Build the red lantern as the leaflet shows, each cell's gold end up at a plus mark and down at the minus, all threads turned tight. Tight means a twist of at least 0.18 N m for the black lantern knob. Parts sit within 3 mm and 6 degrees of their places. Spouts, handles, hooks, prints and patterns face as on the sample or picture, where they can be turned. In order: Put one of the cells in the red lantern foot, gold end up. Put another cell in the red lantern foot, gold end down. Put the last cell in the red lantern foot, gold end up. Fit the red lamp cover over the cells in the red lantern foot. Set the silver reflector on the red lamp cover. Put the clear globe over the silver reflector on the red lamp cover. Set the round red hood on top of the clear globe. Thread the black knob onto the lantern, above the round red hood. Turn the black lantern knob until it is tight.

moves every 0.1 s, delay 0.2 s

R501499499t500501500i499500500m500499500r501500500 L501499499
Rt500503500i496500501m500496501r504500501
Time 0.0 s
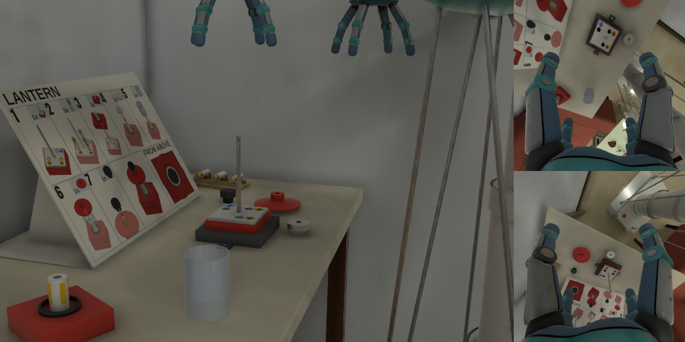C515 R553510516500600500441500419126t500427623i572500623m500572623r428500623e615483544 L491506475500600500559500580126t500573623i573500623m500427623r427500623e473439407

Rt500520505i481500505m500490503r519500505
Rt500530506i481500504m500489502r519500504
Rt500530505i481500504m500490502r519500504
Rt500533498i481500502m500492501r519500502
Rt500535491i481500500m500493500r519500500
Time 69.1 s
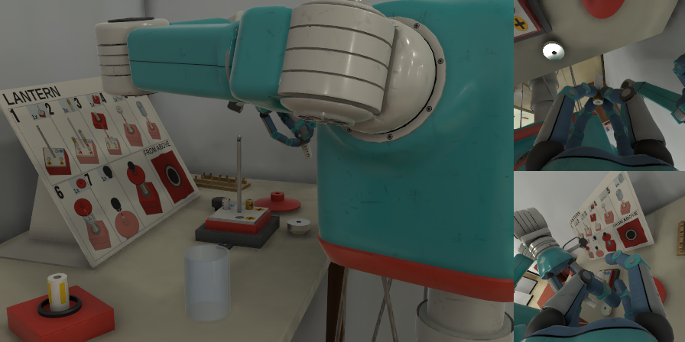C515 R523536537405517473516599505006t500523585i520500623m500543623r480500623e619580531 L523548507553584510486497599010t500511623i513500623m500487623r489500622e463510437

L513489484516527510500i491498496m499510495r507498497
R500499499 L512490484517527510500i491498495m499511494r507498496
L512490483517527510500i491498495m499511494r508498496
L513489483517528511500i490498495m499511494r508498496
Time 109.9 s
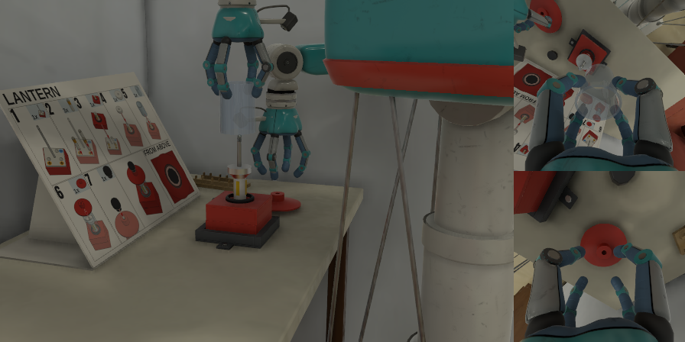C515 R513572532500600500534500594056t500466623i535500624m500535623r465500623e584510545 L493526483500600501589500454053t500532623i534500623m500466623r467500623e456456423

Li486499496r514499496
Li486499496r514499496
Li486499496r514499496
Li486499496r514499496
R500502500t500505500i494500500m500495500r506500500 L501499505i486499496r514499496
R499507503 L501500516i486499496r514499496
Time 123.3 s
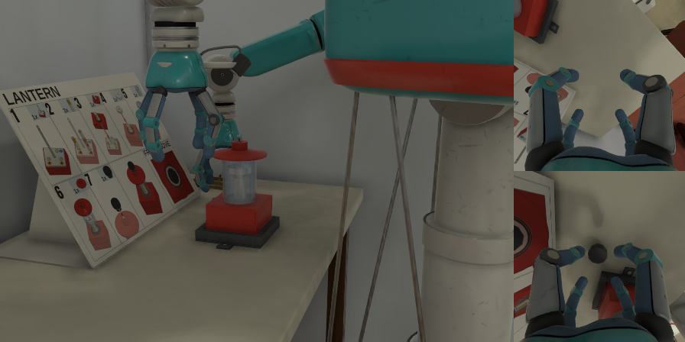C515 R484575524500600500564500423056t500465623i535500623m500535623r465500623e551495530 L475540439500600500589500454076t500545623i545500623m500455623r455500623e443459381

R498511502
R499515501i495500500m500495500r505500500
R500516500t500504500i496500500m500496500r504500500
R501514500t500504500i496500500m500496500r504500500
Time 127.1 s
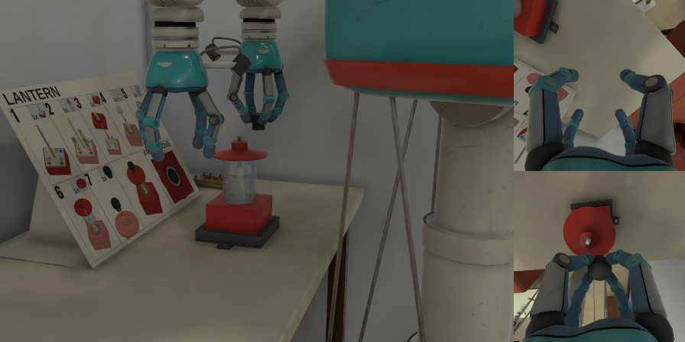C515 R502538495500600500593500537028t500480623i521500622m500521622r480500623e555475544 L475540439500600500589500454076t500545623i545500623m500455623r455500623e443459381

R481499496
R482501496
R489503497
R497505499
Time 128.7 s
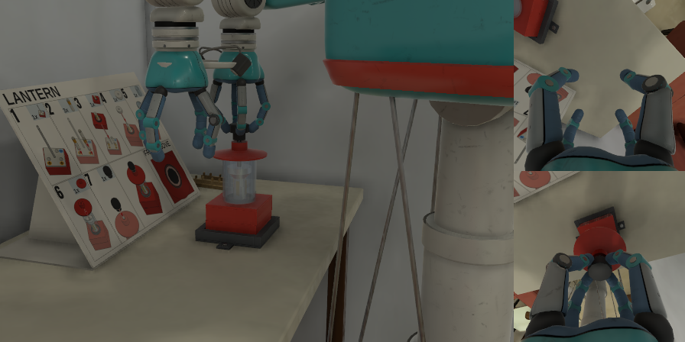C515 R494542494500600499600500501028t500480622i521500622m500521622r480500623e551479538 L475540439500600500589500454076t500545623i545500623m500455623r455500623e443459381

R501500500500559500500
R502500500500559499500
R502500500500558499500
R502500500500558500500
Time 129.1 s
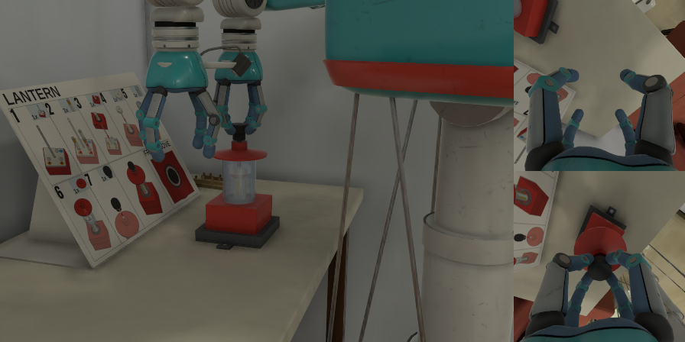C515 R494542494499600500568501426028t500480622i521500622m500521622r480500623e551482538 L475540439500600500589500454076t500545623i545500623m500455623r455500623e443459381

R502500500500558500500
R502500500499558500500
R502500500499558499500e502508498
R502500499500558499500
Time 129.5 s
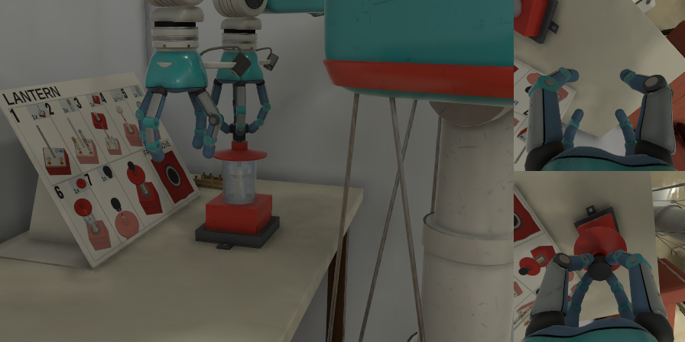C515 R494542494499600500489500401028t500480622i521500622m500521622r480500623e553486537 L475540439500600500589500454076t500545623i545500623m500455623r455500623e443459381

R502499499500559500500
R502499499500559500500
R502499499500558500500
R501500499500558500500
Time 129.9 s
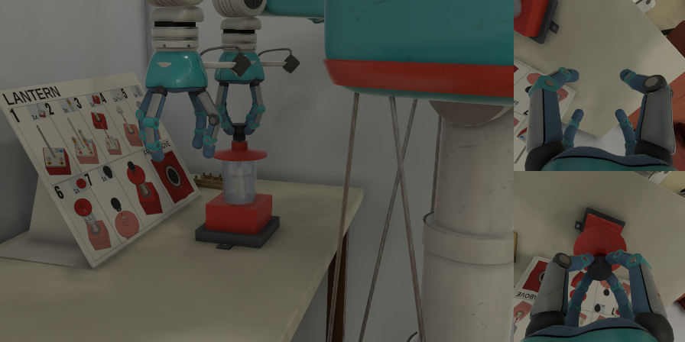C515 R494542494500600500418500443028t500480622i521500622m500521622r480500623e553490536 L475540439500600500589500454076t500545623i545500623m500455623r455500623e443459381

R501499499499558500500
R501499499499558500500
R501499498500558500500
R501499498500558500500e503513492
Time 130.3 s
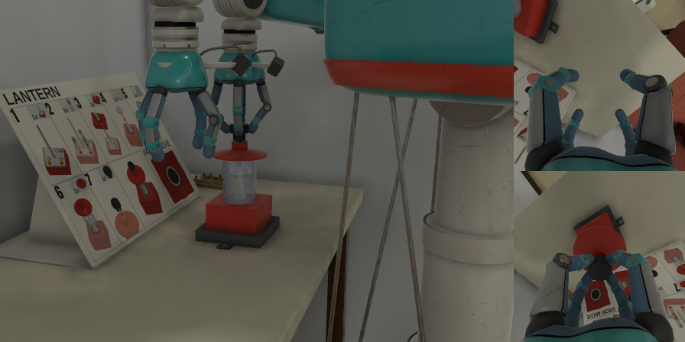C515 R494542494500600500403500525028t500480622i521500622m500521622r480500623e555496533 L475540439500600500589500454076t500545623i545500623m500455623r455500623e443459381

R501499498500558500500e502510494
R500499499500558500500e501504498
R500499499500558500500e501503498
R500499499500558500500e501502499
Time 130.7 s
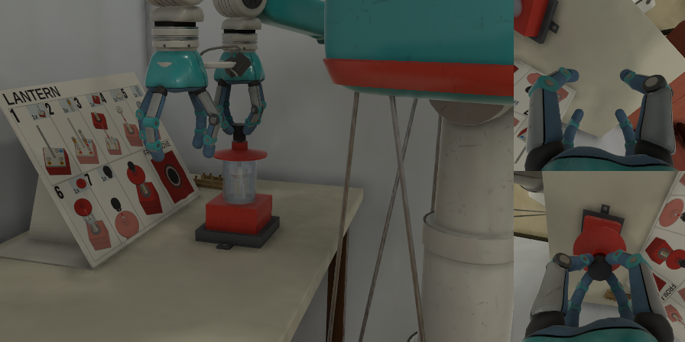C515 R494542494500600500455500589028t500480622i521500622m500521622r480500623e555500531 L475540439500600500589500454076t500545623i545500623m500455623r455500623e443459381

R501499499500557501500
R501499499500546501500e502508495
R500499499500533500500
R500499499500518500500
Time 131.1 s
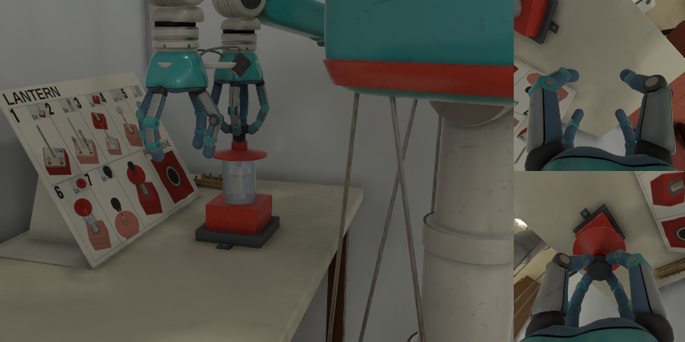C515 R494542494500600500535500594028t500480622i521500622m500521622r480500623e556503529 L475540439500600500589500454076t500545623i545500623m500455623r455500623e443458381

R501499499500507500500
hold
hold
R501499499500497500500t500510496i486500495m500486494r514500494
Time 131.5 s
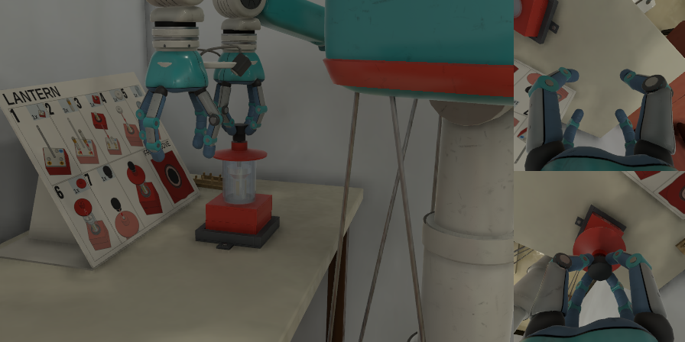C515 R494542494500600500556500583028t500480622i521500622m500521622r480500623e556504528 L475540439500600500589500454076t500545623i545500623m500455623r455500623e443458381

R501499499500492500500t500503498i495500498m500495498r505500498
R501499499500482500500t500499500i501500500m500501500r499500500
R501499500500471500500t500498500i502500500m500502500r498500500
R501499500500457500500t500497500i503500500m500503500r497500500
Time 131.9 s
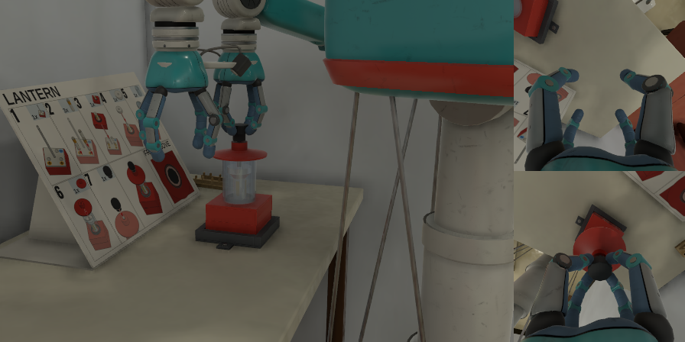C515 R494542494500600500548500588029t500480622i522500623m500522623r479500623e556503529 L475540439500600500589500454076t500545623i545500623m500455623r455500623e443458381

R501499500500447501500t500496500i504500500m500504500r496500500
R501498500500443501500t500495500i505500500m500505500r495500500
R501498500500442500500i503500500m500503500
R500498500501441500500i502500500r497500500e496483508
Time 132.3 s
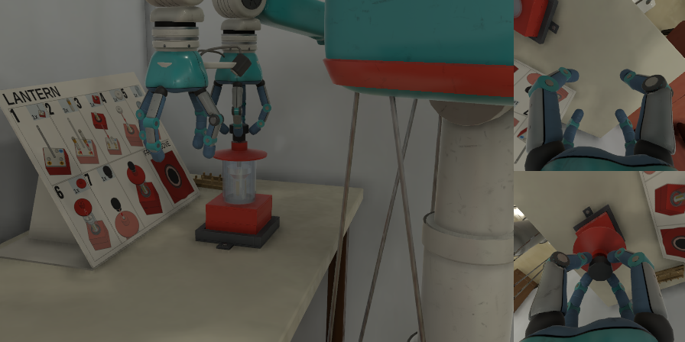C515 R494542494500600500484500599036t500476623i525500623m500525623r476500623e555498533 L475540439500600500589500454076t500545623i545500623m500455623r455500623e443458381

R500499500501441500500t500499500
R501498500500441500500
R501498500500441500500
R501498500500441500500
